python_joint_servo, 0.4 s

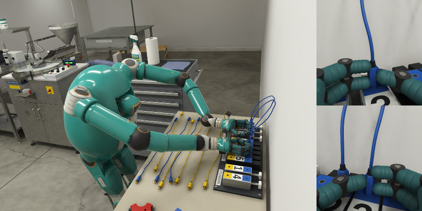R joints 79 27 -86 63 151 44 24, 746 -16 69, 97 24 -8, 25 -96 11, 5, tips 0 -11 130, 12 10 131, -12 11 131. L joints 79 39 -96 70 141 48 40, 743 122 67, 98 -22 -1, -22 -97 -12, 5, tips 0 16 130, 12 -6 133, -12 -5 133. Torso joints 469. Base. Camera 761 -992 737, -37 82 -43, 92 37 -10
right.servo_j([1.384, 0.465, -1.508, 1.101, 2.630, 0.770, 0.419])
right.gripper.move(0.005)
right.move_thumb(0.000, -0.011, 0.130)
right.move_index(0.012, 0.010, 0.131)
right.move_middle(-0.012, 0.011, 0.131)
left.servo_j([1.384, 0.682, -1.669, 1.219, 2.460, 0.836, 0.695])
left.gripper.move(0.005)
left.move_thumb(0.000, 0.016, 0.130)
left.move_index(0.012, -0.006, 0.133)
left.move_middle(-0.012, -0.005, 0.133)
torso.move(0.469)
base.move(0.000, 0.000, 0.000)

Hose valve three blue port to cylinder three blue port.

right.servo_j([1.378, 0.461, -1.510, 1.094, 2.626, 0.767, 0.423])
right.gripper.move(0.022)
right.move_thumb(0.000, -0.022, 0.130)
right.move_index(0.012, 0.021, 0.131)
right.move_middle(-0.012, 0.020, 0.131)
left.servo_j([1.381, 0.682, -1.670, 1.213, 2.449, 0.833, 0.704])
left.gripper.move(0.011)
left.move_thumb(0.000, 0.020, 0.130)
left.move_index(0.012, -0.010, 0.133)
left.move_middle(-0.012, -0.010, 0.133)
